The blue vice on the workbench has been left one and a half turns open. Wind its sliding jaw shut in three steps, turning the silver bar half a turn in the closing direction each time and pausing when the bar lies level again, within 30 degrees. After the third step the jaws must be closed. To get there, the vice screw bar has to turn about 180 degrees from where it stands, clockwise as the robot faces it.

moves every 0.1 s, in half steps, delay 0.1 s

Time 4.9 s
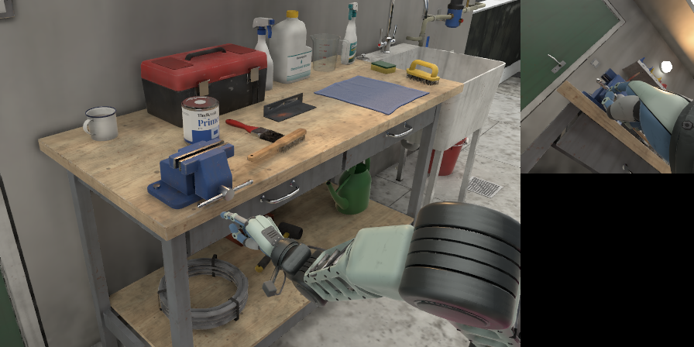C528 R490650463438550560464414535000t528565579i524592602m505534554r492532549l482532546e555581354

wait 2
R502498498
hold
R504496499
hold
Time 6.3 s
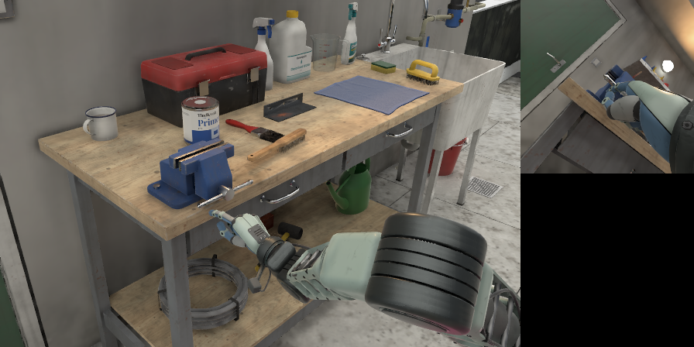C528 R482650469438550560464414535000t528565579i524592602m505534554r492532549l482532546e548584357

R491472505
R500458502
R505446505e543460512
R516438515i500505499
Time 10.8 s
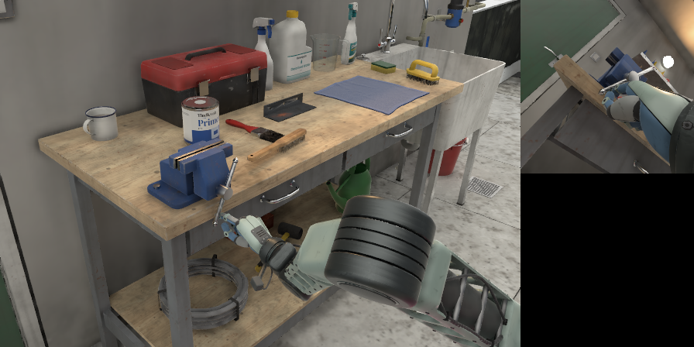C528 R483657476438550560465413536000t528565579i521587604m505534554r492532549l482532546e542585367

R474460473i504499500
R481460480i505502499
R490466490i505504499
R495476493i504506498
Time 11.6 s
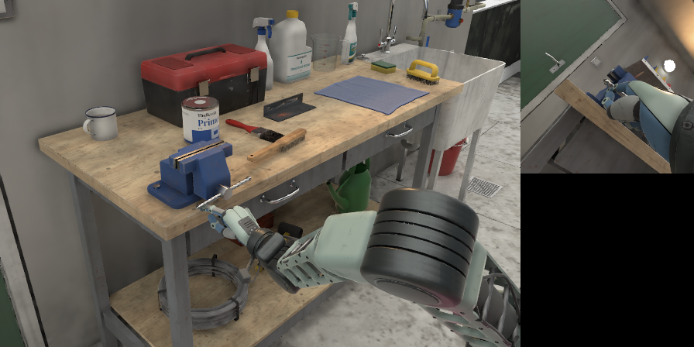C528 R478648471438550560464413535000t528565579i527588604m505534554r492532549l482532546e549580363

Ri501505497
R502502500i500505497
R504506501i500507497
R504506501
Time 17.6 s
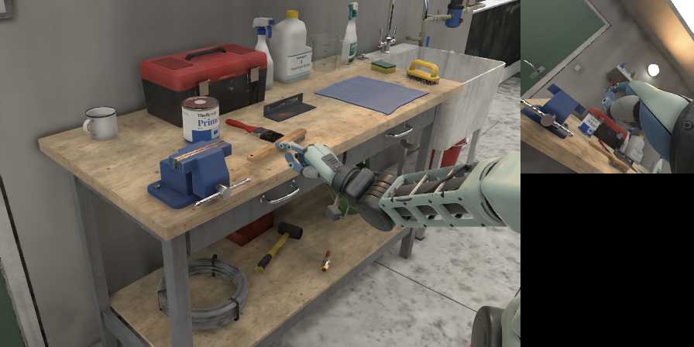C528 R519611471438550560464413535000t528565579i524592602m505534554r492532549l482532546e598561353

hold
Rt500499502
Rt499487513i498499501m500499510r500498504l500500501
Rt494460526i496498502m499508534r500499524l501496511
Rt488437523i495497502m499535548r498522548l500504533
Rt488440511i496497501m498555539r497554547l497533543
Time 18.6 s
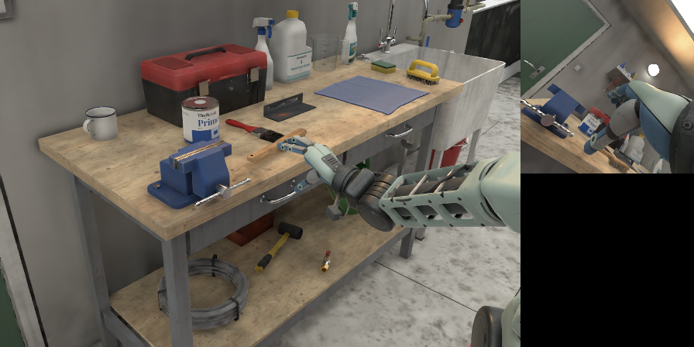C528 R519611471438550560464413535081t513491604i518589604m503587606r490583603l477582589e598561353

Rl499504498
Rr500503500l499503498
hold
hold
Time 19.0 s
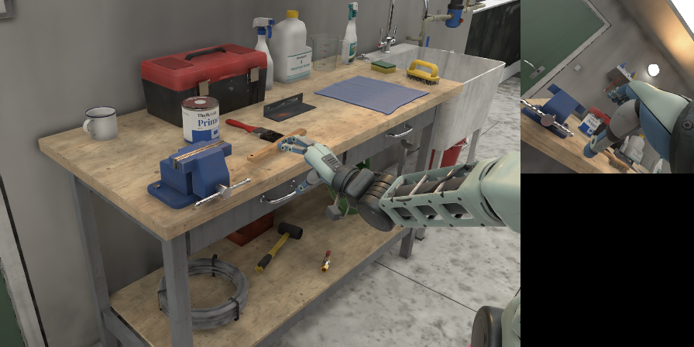C528 R519611471438550560464413535081t513489603i517589604m503590605r489590602l476587586e598561353

Rl500501500
hold
hold
hold
hold
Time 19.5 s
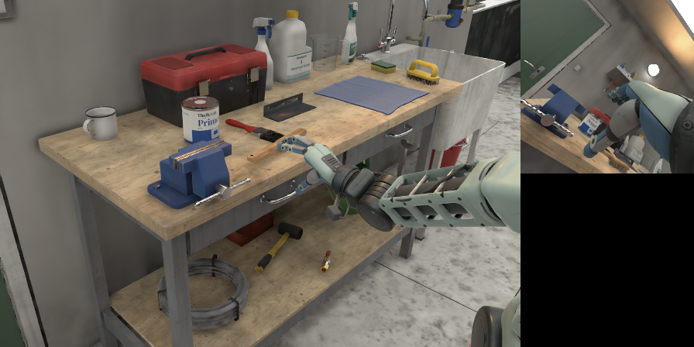C528 R519611471438550560464413535081t513490603i517589604m503590605r489590602l476588586e598561353

hold
hold
hold
hold
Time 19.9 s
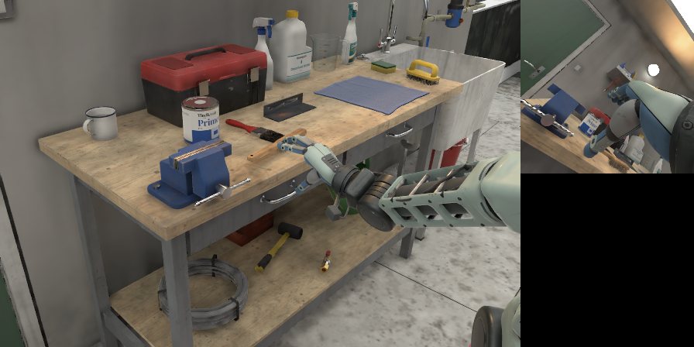C528 R519611471438550560464413535081t513490603i517589604m503590605r489590602l476588586e598561353

done
